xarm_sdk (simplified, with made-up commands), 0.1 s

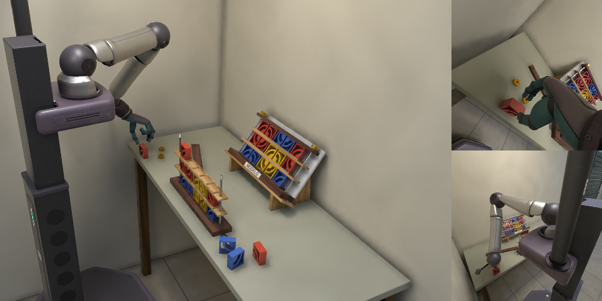R 370 215 79, 3 -23 -97, 100 -6 4, 34, tips 15 22 124, 24 71 125, 7 71 125, -10 40 66, -21 39 60. Base. Camera -373 -1467 960, 51 73 -45, 83 -56 4
arm.set_servo_cartesian([370.1, 214.7, 79.5, 177.5, 13.1, 86.0])
arm.set_gripper_position(304)
arm.move_thumb(15.5, 21.9, 124.1)
arm.move_index(23.7, 71.2, 124.9)
arm.move_middle(6.6, 71.3, 124.8)
arm.move_ring(-9.8, 39.8, 66.3)
arm.move_little(-21.1, 38.7, 59.5)
base.move(0.0, 0.0, 0.0)

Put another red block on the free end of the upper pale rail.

arm.set_servo_cartesian([370.1, 214.5, 73.8, 177.5, 13.1, 86.0])
arm.set_gripper_position(305)
arm.move_thumb(15.6, 21.8, 124.2)
arm.move_index(23.8, 71.0, 125.0)
arm.move_little(-20.8, 38.6, 59.5)
